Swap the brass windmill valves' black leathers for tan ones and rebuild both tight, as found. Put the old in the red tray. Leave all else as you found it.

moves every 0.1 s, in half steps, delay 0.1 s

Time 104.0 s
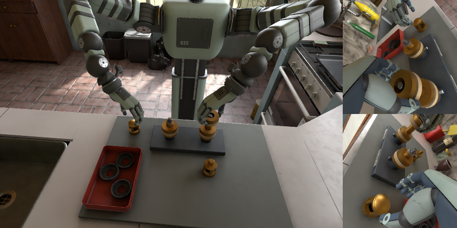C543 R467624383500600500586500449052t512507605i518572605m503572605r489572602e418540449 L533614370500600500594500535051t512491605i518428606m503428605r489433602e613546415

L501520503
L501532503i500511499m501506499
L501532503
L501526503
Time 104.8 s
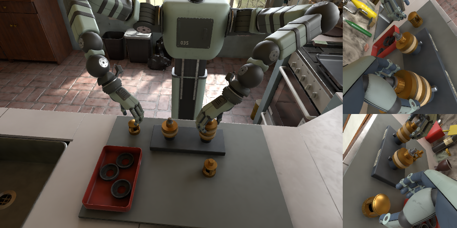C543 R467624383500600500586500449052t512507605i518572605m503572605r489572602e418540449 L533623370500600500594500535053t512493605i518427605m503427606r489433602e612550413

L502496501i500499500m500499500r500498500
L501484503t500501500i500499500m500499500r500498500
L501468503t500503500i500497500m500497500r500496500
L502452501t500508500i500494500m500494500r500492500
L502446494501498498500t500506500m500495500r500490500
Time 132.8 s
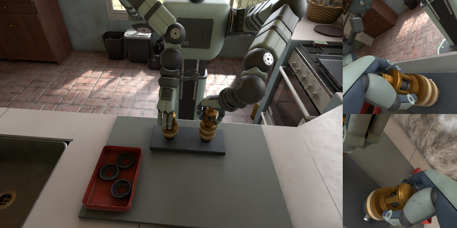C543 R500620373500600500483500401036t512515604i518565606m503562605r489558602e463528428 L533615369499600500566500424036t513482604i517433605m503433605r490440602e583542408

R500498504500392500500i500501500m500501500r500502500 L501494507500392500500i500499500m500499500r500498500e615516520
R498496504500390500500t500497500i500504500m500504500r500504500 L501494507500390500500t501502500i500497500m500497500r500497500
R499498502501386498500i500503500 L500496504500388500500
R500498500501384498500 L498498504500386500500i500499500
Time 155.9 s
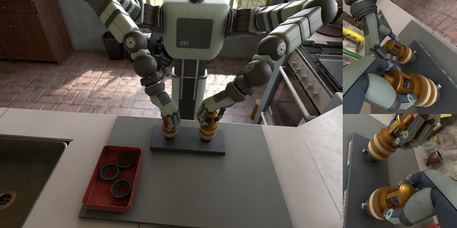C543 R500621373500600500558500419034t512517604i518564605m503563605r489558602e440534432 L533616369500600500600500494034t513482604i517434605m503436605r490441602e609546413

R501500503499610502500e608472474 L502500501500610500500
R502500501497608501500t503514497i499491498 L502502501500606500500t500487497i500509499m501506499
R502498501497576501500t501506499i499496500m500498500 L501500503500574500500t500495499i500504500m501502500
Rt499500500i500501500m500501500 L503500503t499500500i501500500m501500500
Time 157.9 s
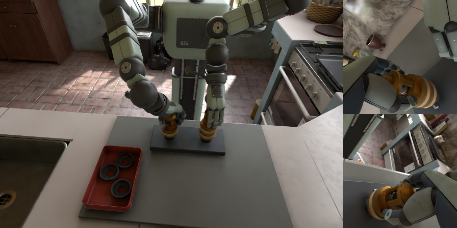C543 R500621372501600500576500565037t513516605i518566606m503564605r489561602e460545418 L532616370500600499498501600038t512484604i518431605m503435606r489439602e587535412

Rt501514497i500491499m500497499 Lt501486497i500510499m500505498
Rt501512498i500493499 Lt501485497i500509499m500507498
Rt501512498i500492499m500495499r500498500 Lt501484497i499510499m500509498r500501500
L501498503t501490498i499507499m500507498
Lm500507499
R500498504t501512498 Lt501488498r500501500
Lt501485497i500508499m500508499
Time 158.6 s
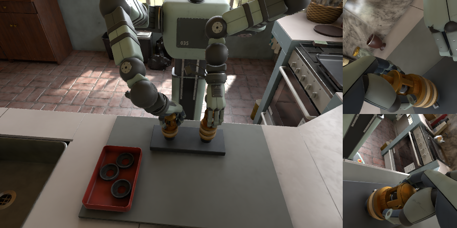C543 R500621372501600500577500564035t512516604i518565606m503563605r489558602e460545418 L532616370500600500498500600035t512483604i518435605m503435606r489441602e586535412

Lt501483496i500509499m500508498
R500498504500502500500t502514497i499491498 L501498503500502500500t502481495i499511498m500509497
R500498504500520500500t503522494i499487497m501493498 L501498503500520500500t503471489i499517496m501512496
R500498504500542500500t503527492i499484497m501492498 L503498503500542500500t503470489
R500498504500554500500 L503498503500554500500t501477493i500513498m501510498
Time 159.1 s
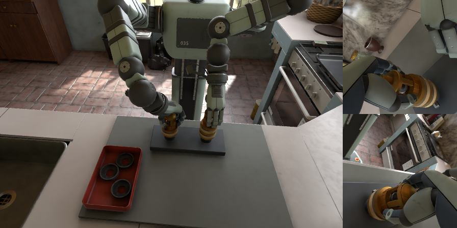C543 R500621372501600500582500557034t512517604i518564605m503563605r489558602e458544418 L532616370501600500508500600033t514482604i518435605m503436605r489441602e588535412

R501498507500558500500t504530490i499483496m501491498 L503498503499558502500t498474491i500515497m501511497
R501496507500558500500t505533488i499481495m500490497e452492521 L501496503499558502500t496471490i500518496m501511497
R502496505500556500500t506535487i499480495 L501496503500558500500t496469487i499520495m501512496
R502496505500544500500 L501496503500546500500t495469487
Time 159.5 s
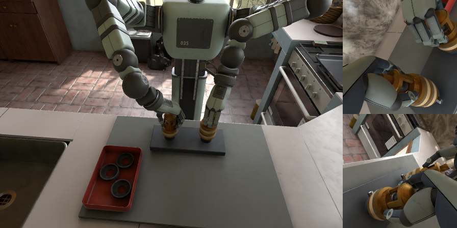C543 R500621373500600500598500519033t511517604i517564605m503562605r489558602e449541423 L532616370500600500546500589032t519481604i518435605m503437605r489441602e602539414

R502496505500530500500 L501496503500532500500t493469487
R501498503500490500500 L501498503500490500500i501520495m502512496
Lt490470487
hold
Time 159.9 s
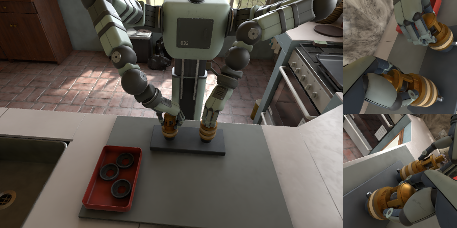C543 R500621372500600500599500510033t513518605i517564606m502562605r489558602e445540425 L532616370500600500553500585031t519480604i517435605m503436605r489441602e606541415

R502498505
Lt491469487i500519495
R502498505500506500500t503529489i500481495 Lt496481495i500512498m501508498
R502498505500526500500t503527491i500482496m502491498 Lt499497500i500502500m500501500
R502498505499544502500t503526491i500483496m502492498 L503498503500504500500t500501500i500499500m500499500r500499500
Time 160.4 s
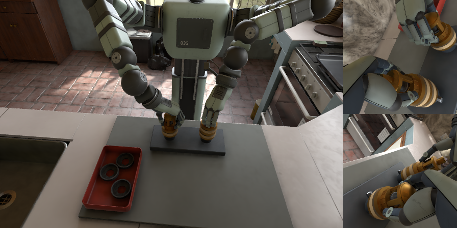C543 R500621372500600500600500510033t513518605i517564606m502562605r489558602e446540425 L532616370500600500552500585032t518481604i518436605m503436605r489441602e605540414

R502498505499552502500i500484496
R502498505500554500500t503525492 L502494505i500499500m500499500r500498500
R502498505500554500500t504526492 L500478504t499500500i500499500m500499500r500498500
R502498505500552500500t505530489i499482495m500490497 L501458503t499504500i500497500m500496500r500495500
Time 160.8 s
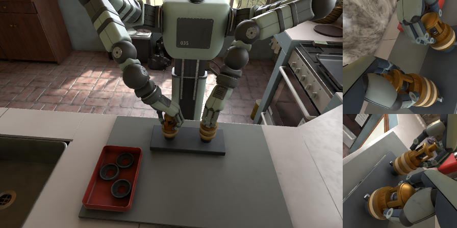C543 R500621373500600500597500476033t511517604i517564605m504563605r489558602e441538429 L533616370500600500553500585036t519483604i518433605m503434605r489440602e606540415

R502498505500552500500t506532488i499481495 L501436503t497510500i500493500m500493500r500490500
R502498505500554500500t507531489i499482496e495494507 L506426507t496506500i500496500m501497500r500494500
R503496503500554500500t508533487i499481495m500489496 L521430513t496506500i500495500m501496500r500494500
R503498503499554502500t509532488 L541442521t497507500i500494500m501494500r500493500
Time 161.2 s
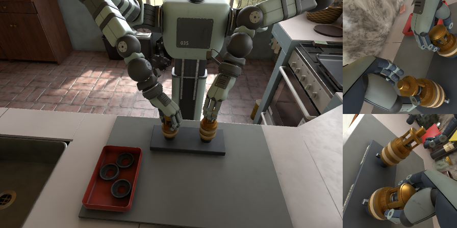C543 R500621373500600500582500442033t509518604i518564605m503563605r489558602e439536431 L533604370500600500554500584048t516489604i518428605m503429606r489432602e606534419

R503498503499554502500 L566450534t498509500i500491500m500491500r500490500e562498543
R502496501499550502500t511530489 L577458539t499510500i500490500m500490500r500490500
R502496501500536500500 L561472530t499507500i500494500m500494500
R501498503500490500500t515530490i498482496 L482508492500500500500i500499500m500498500
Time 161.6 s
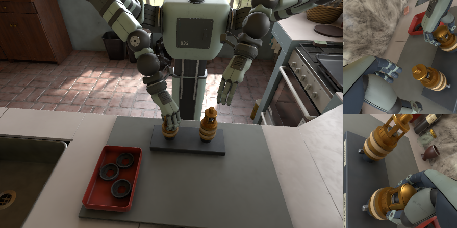C543 R500622373500600500556500417033t506518604i518564605m503564605r489558602e442533432 L545593376500600500554500584065t513498604i518419606m503421606r489422603e618533428

Rt517530489i498483496
Li500503500
L498496504
hold
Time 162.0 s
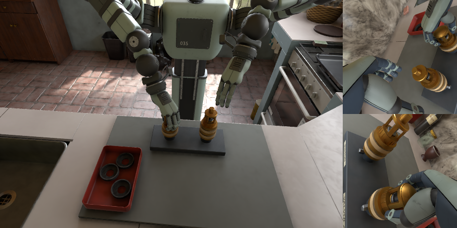C543 R500622373501600501560500420033t509518604i518564605m503563605r489558602e441534432 L541595374500600500554500584070t513502604i518418606m503419606r489419603e615532426

Rt510521495i498488498m500493499 L510496506
Rt503505500i500497500m500498500 L517492511
Rt501500500i500501500m501500500 L535484521
R503500503500502500500t501500500m500501500r500501500 L562472532
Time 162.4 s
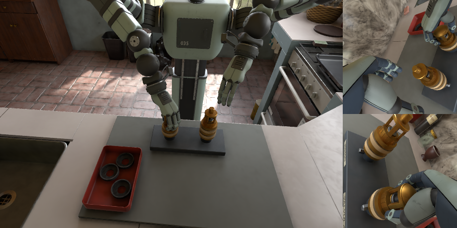C543 R500621373500600500560500420035t508517604i518564606m503564605r489558602e441534432 L543594375500600500554500584070t513502604i518420606m503419606r489419603e617532427

R503494503t501500500i500501500r500502500 L577466539
R502480505500502500500t502500500i500501500m500501500 L566470534
R501460503t502497500i500504500m500504500r500504500 L542480524
R497440501t503492500i500507500m500508500r500510500 L517490511500500500500
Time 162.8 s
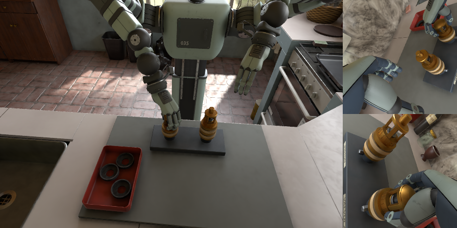C543 R501620374500600501559500419038t508515604i519566606m503566605r489560602e441533433 L557588382500600500554501584070t513502604i518419606m503419606r489419603e629534437

R492426503t502495500i499503500m500504500r500506500
R481426514t502495500i499504500m500505500r500507500
R465430527t502495500i499506500m500506500r500507500
R445436544t502492500i500509500m500509500r500510500
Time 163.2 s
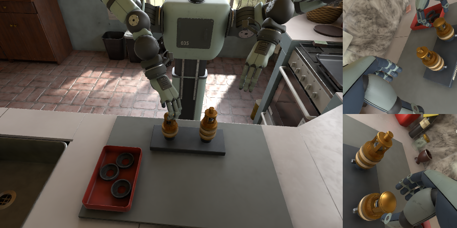C543 R499606374500600500559500419049t511509604i518571606m503571605r489567602e440526440 L559587383499600500554500584070t513502604i518419606m503419606r489419603e631535439

R429438555499500502500t501490500i500511500m500511500r500511500e439492579
R425442560i500507500m500507500
R432448554i500502500m500503500
R449462539500500500500i500498500m500499500
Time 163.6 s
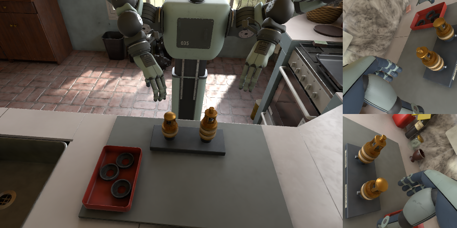C543 R486594384500600500559500419071t512500605i518583606m503583606r489579602e429524456 L559587383499600500554500584070t513502604i518419606m503419606r489419603e631535439

R470476524m500498500e474510530
R487488510i500499500e488508508
Re496504498
hold
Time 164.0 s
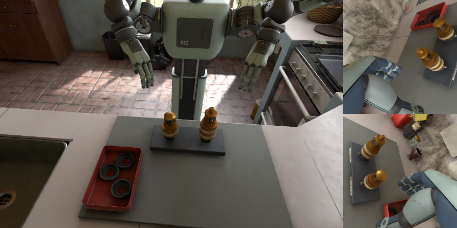C543 R479588390500600500559500419071t512498604i518581606m503582605r489581602e422526464 L559587383500600500553500585070t513502604i518419606m503419606r489419603e630535439

hold
hold
hold
hold
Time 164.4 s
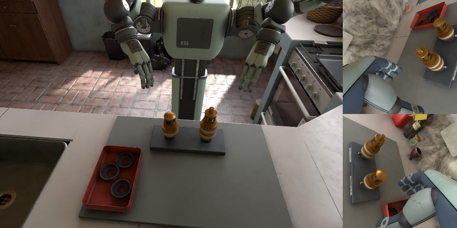C543 R479588390500600500559500419071t512498604i518581606m503581605r489581602e422526464 L559587383500600500554500584070t513502604i518419606m503419606r489419603e630535439

hold
hold
hold
hold
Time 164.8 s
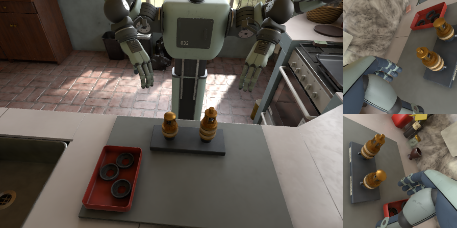C543 R479588390500600500559500419071t512498604i518581606m503581605r489581602e422526464 L559587383500600500554500584070t513502604i518419606m503419606r489419603e630535439

hold
hold
hold
hold
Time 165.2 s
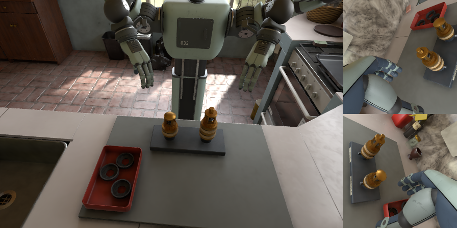C543 R479588390500600500559500419071t512498604i518581606m503581605r489581602e422526464 L559587383500600500554500584070t513502604i518419606m503419606r489419603e631535439

done
